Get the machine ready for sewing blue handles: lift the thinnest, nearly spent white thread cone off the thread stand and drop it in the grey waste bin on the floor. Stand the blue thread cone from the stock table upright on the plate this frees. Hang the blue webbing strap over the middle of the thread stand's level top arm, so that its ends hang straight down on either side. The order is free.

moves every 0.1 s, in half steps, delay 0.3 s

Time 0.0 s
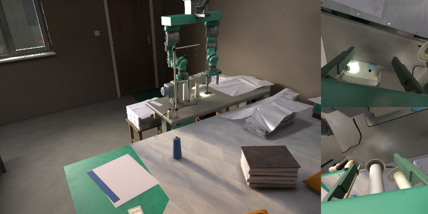C524 R536691757500600500588500547104e520648848 L605691774500600500412500452104e619651865

hold
R504484505499506498500 L512490511500496500500
R508462512498516494468 L530476526500488500500
R517432524499522490500 L553460545500480500500
R524412534499524490500 L570452556500474500460
R531412536499510496500 L581450563500472500460
R535434535502490506500 L587452568502474499460
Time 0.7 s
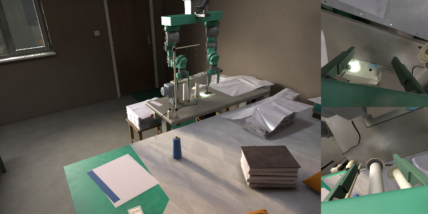C524 R537684759504600499592497540091e520647849 L610686779500600500416500446104e621651869

R532464527504472511500 L589458569502476499460
R525486519505462513500 L591464568502476499461
R521498512503460516500e497486491 L593470570500478500500
R518502511503460516500 L595476569502482499500
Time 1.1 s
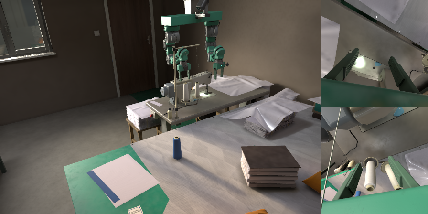C524 R544670766502600499591498542072e518640851 L627677792500600500426500432074e625648880

R520502510503462516500e499496490 L595480569502484499500
R518504511503462516500 L597484568502484499500
R520502510503462516500e499496490 L595486569500484500500
R518502511503460516500 L597486568499486498500
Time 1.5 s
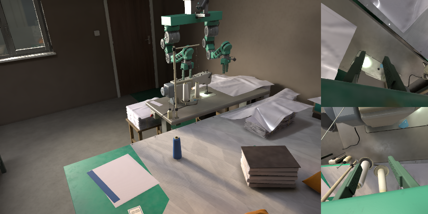C524 R547670768491600501576506565072e518638850 L645672805500600500436500423044e626645891

R520500508503460514500 L595486567501486497500
R520502508503462514500 L590488564502486499500
R520500508503462516500 L578490556502488499500
R520500508503462516500e501496491 L561492543500492500500
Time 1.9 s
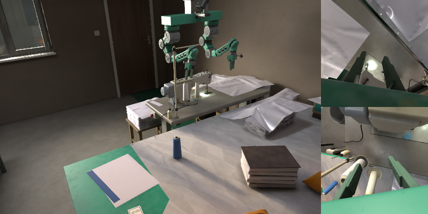C524 R551671770481598499555511583072e517636848 L664669818500600499444499417044e625642897

R520500508503460516500e501500491 L536494526
R520502508503460516500 L517498511502498499500
R520502508503462516500 L503500503
R519502506503462514500e502500493 L500500500
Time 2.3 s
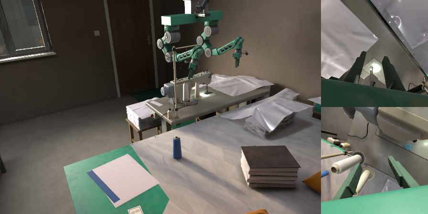C524 R555671771471596495530514594072e517635847 L676667827499600499449499414044e625640898

R521500506503462514500e502504493 Le496492506
R522500507505462515500e502508493
R523500507505462515500
R523500505503460516500
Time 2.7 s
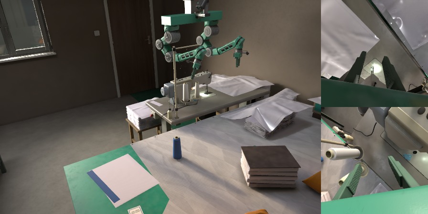C524 R559671773464592488502514599072e517635845 L677667828500600500450500413044e625639898

R524496496503460516500e508508491
R525490485503462514500e514512487 Le497496503
R528478465503462514500e528510478
R530466445503462514500e540504469
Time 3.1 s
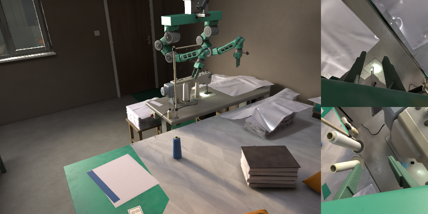C524 R564671774458589480474510596072e518635844 L677667828500600500450500414044e625639898

R532458426503464514500e552500459
R531450411502468512500e556494453
R526452415501474510500e552496455
R519460432501482508500
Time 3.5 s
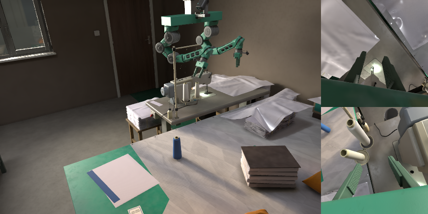C524 R569665764456585471450504587072e525636838 L677667828500600500450500413044e624639898

R511476458499488504500
R506488481
hold
hold
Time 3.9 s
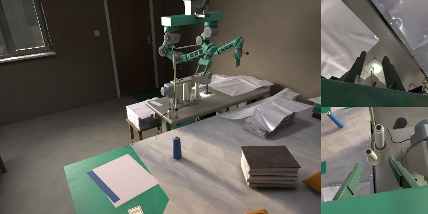C524 R574657750455583466439500579072e534635831 L677667828500600500450500413044e624639898

R497506499
R492526488
R485550474
R475572464500502500500
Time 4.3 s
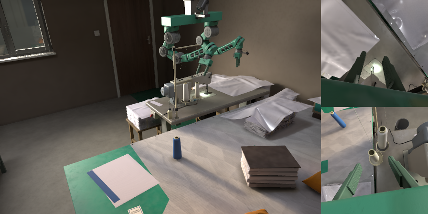C524 R574657750456583465438500578072e534635830 L677667828500600500450500413044e624639898

R469582460
R462584462
R461580465
R466566474
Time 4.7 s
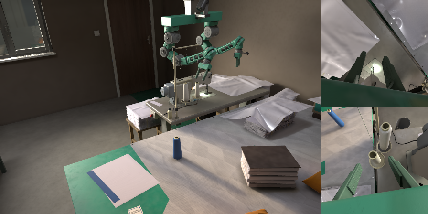C524 R569670744455583466439500579072e533643830 L677667828500600500450500413044e624639898

R474550479
R485526488
R494510494
hold
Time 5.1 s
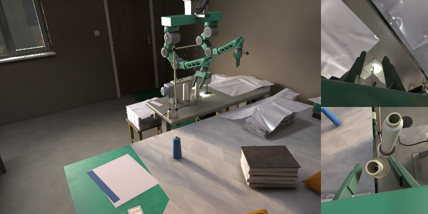C524 R563683738456583466439500579072e531649830 L677667828500600500450500413044e624639898

R500500500500500500460
R500500500500500500460
R500500500500500500460
hold
R500500500500500500465
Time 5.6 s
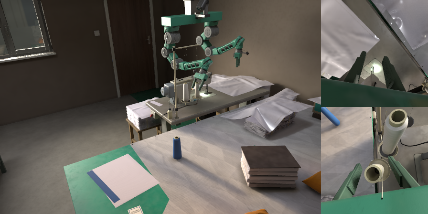C524 R562684737456583465439500579072e530650830 L677667828500600500450500413044e624639898

hold
hold
hold
hold
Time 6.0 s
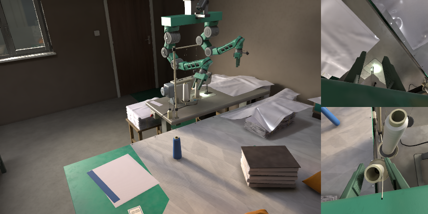C524 R562685737456583465439500579043e530650830 L677667828500600500450500413044e624639898

hold
R500496500500500500495
R500478500
R500454500
R500434500
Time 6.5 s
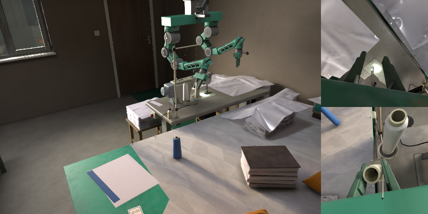C524 R562684737456583465439500579034e530650830 L677667828500600500450500413044e624639898

R500422500
R500420500
R500424500
R500440500
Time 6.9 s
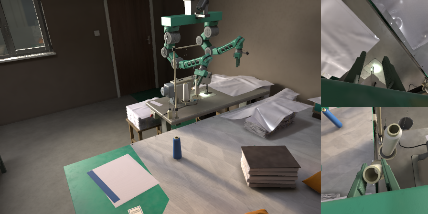C524 R562673737456583465438500579034e531646829 L677667828500600500450500413044e624639898

R500456500
R500476500
hold
hold
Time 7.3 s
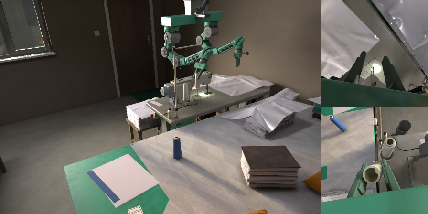C524 R562661737456583465438500579034e533641827 L677667828500600500450500413044e624639898

hold
R484510522
R467520547
R449530572
R440534584
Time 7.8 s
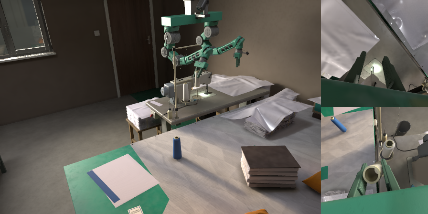C524 R562659737456583465438500579034e532641828 L677667828500600500450500413044e624639898

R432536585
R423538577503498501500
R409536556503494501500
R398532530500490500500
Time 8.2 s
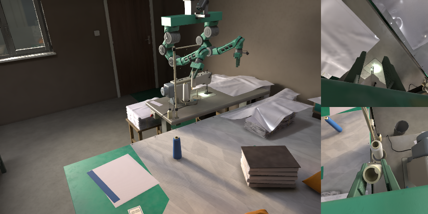C524 R552665751456583465438501579034e520645843 L677667828500600500450500413044e625639898

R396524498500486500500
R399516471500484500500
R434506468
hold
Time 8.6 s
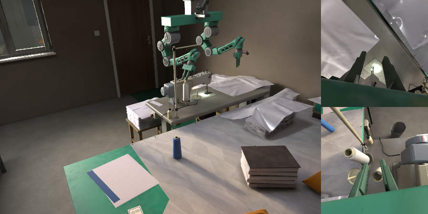C524 R534672761458583463434501575029e509648860 L677667828500600500450500413044e625639898

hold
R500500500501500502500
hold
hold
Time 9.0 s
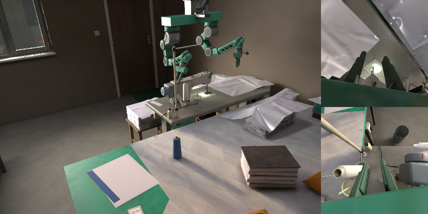C524 R523673756461583461430501571029e511649864 L677667828500600500450500413044e625639898

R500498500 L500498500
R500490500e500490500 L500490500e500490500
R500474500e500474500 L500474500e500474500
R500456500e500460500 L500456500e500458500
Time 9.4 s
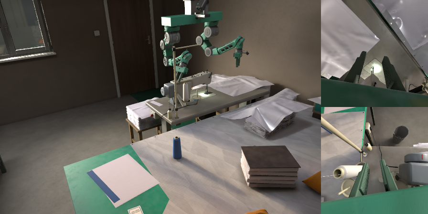C524 R523673756460583461430500571029e511649863 L677667828500600500450500413044e625639898

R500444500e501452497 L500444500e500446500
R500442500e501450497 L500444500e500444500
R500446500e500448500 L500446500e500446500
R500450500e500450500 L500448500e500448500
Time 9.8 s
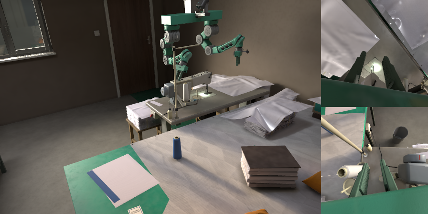C524 R523667756460583461430500571029e511642863 L677661828500600500450500414044e625631898

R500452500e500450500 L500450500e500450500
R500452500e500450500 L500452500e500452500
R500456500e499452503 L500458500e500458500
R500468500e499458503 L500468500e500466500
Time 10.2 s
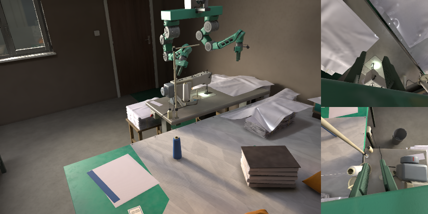C524 R523656756460583461430500571029e511632863 L677650828500600500450500414044e625621898

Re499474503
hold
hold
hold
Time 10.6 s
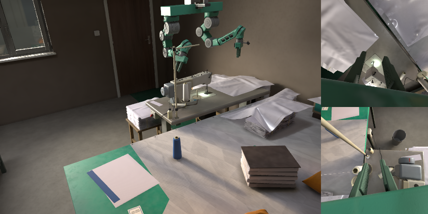C524 R523648756460583461430500571029e511624863 L677642828500600500450500413044e624614898

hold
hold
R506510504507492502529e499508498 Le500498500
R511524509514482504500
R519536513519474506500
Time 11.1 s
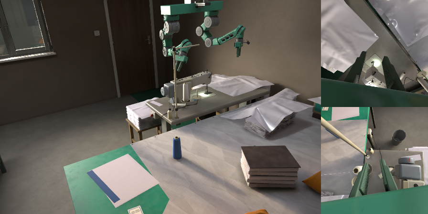C524 R523649756460583461430500571029e511624863 L677642828500600500450500413044e624614898

R520540514523470507500
R522544516525468506500
R522544516525468506500
R522546516525468506500
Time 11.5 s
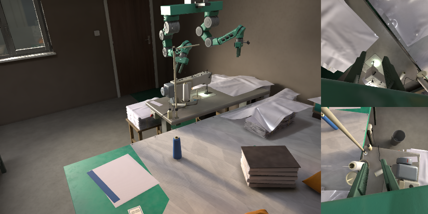C524 R526655758463586465420489559041e511625863 L677643828500600500450500414044e624614898

R521546518525468506500
R521544518525468506500
R521544518526468508500
R520544516526468508500
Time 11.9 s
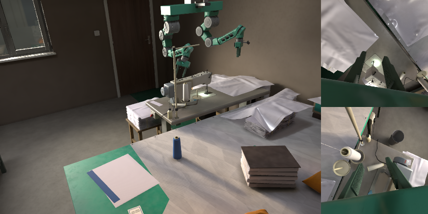C524 R530664762466590472410477537058e511625862 L677642828500600500450500413044e624614898

R520544516525466506500
R520544516525466506500
R521544518525468506500
R520544516526468508500
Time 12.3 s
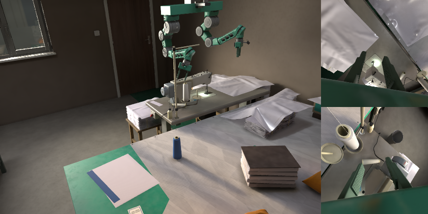C524 R534672765466592481406468512058e511625860 L677642828500600500450500413044e624614898

R518544517526468508500
R518544517525468506500
R518542517525468506500
R518542517525468506500
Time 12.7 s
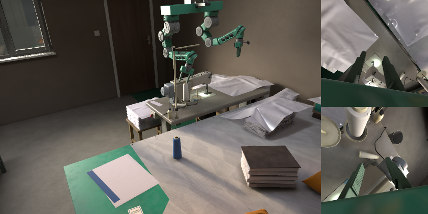C524 R538681768464593489408463485058e512625856 L677642828500600500450500413044e624614898

R520542516525466506500
R518542517525468506500
R518542517526468508500
R518542517526468508500
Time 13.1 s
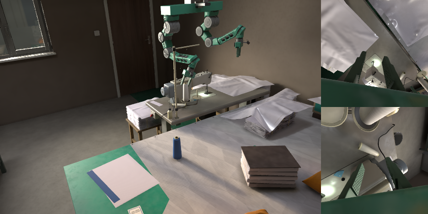C524 R542690772462592497417464458058e514626852 L677642828500600500450500413044e624614898

R518542515525468506500
R518542515525468506500
R518542515525468506500
R518540515525468506500
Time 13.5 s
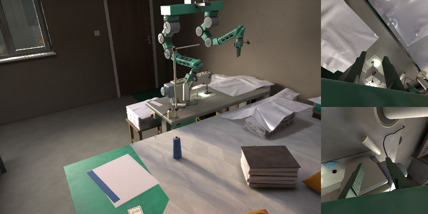C524 R545698775456590505430469435058e517627847 L677642828500600500450500413044e624614898

R515538514523470507500
R513530513518476504500
R510522509514482504500
R504512505
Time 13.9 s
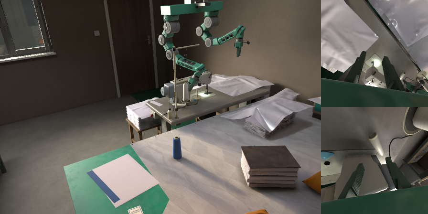C524 R548706778450586510448479417058e521628842 L677642828500600500450500413044e624614898

hold
hold
R500500500
hold
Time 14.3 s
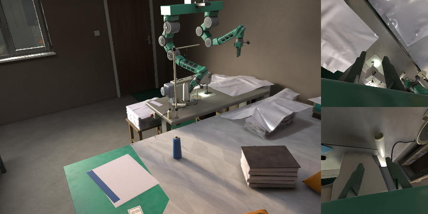C524 R550709779448585511455484412058e522628840 L677642828500600500450500414044e624614898

R492512496501496496497
R477532489502488489500
R460556482505480484500
R450572477505474477500
R447580476503476478500
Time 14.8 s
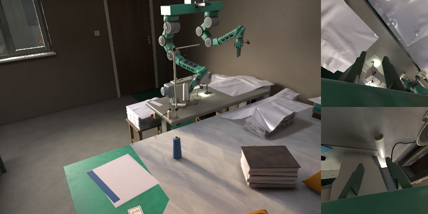C524 R548712778451586510457486411058e521629841 L677642828500600500450500413044e624614898

R454578482502482482500
R464572487501488489500
R473568490500494494500
R477562495
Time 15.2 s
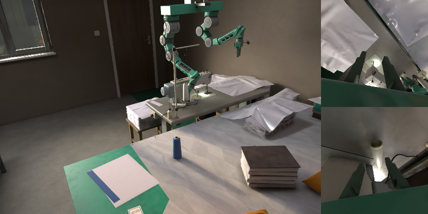C524 R538726774461592506469494405055e519632845 L677643828500600500450500413044e624614898

R482554498
R489540498500500500479
R494524500
hold
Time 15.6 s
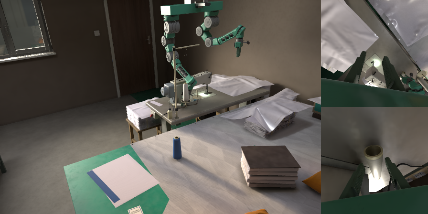C524 R533739773464593506472495404055e520635844 L677642828500600500450500413044e624614898

hold
hold
R499500498
hold
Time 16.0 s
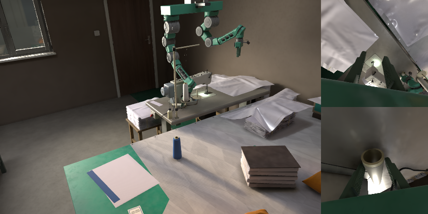C524 R533742773464593506472495404048e520635843 L677642828500600500450500413044e624614898

hold
R511492501
R528474501500500500493
R542458500498500501504
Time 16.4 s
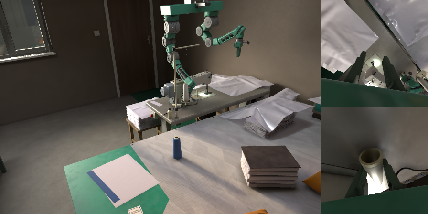C524 R533742773464593506472495404040e520635843 L677642828500600500450500413044e624614898

R549450500
R551444502500500500500
R555434500
R555422500
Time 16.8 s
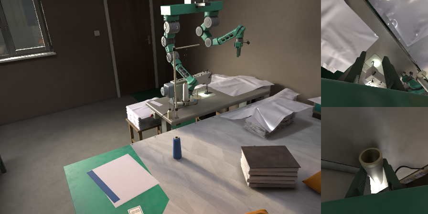C524 R539735773463593505472494404039e520634843 L677642828500600500450500413044e624614898

R555410500
R555402500
R555402500502500499500
R555400500
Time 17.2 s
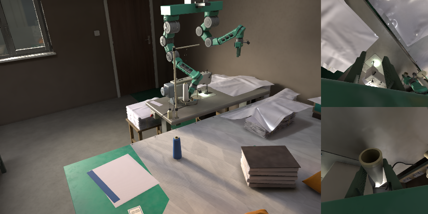C524 R550720773464593505472494404039e520631842 L677642828500600500450500413044e624614898

R555402500
R559404501499500498500
R564406501499500496500
R568410502499500490500
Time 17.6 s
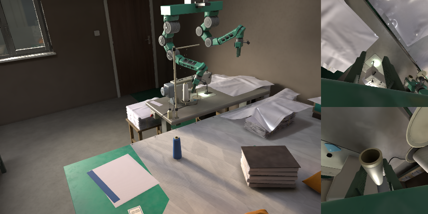C524 R561701773464593505472494404039e522627840 L677642828500600500450500413044e624614898

R575412504497500484500
R585418507495500479500
R594424510493500473500
R601430512493500468500
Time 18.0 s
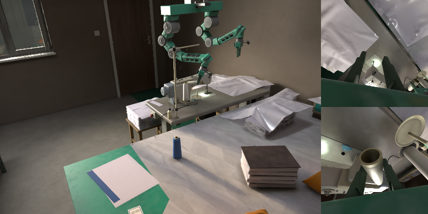C524 R575682773470595503472495404039e526622837 L677642828500600500450500413044e624614898

R606432512492500463500
R608434514491500461500
R608434514490500459500
R608434514490500459500
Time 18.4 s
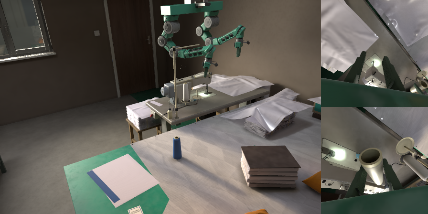C524 R594668776490599498471495404039e528622836 L677642828500600500450500413044e624614898

R610432513490500459500
R608432514490500459500
R610430513490500459500
R606430514490500459500
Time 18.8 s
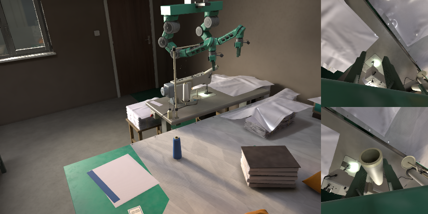C524 R615655778517598491470497405039e531625835 L677642828500600500450500413044e624614898

R604432513491500461500
R589440512493500467500
R568454508493500473500
R544470504494500483500
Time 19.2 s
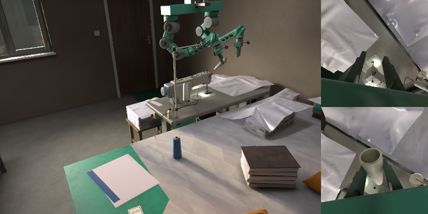C524 R636641781542589485469499405039e536626833 L677642828500600500450500413044e624614898

R520486502497500491500
hold
hold
hold
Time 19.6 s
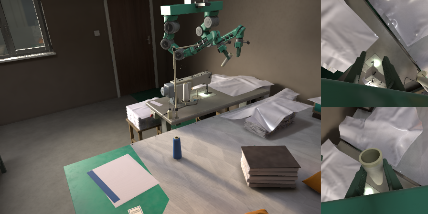C524 R646635783553583482469500405039e538627833 L677642828500600500450500414044e624614898

B500499499
B496493492
B488481479
R496502499 B479468464
B473457452
